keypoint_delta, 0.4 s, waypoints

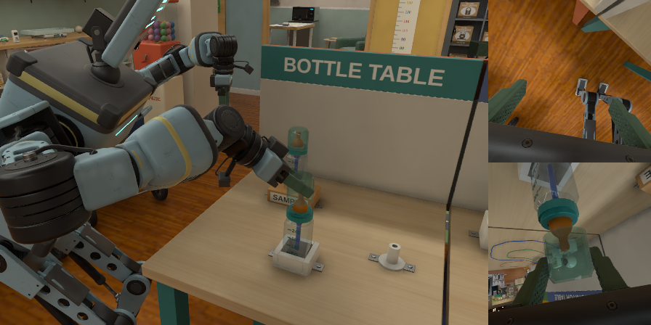R 118 349 688, 77 61 18, -23 0 97, 54. L -65 357 1269, 0 100 0, -5 0 -100, 110. Base. Camera 540, 0 40 92, 100 -1 0

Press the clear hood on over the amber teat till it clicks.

R500512501498501507502501491 L500500500
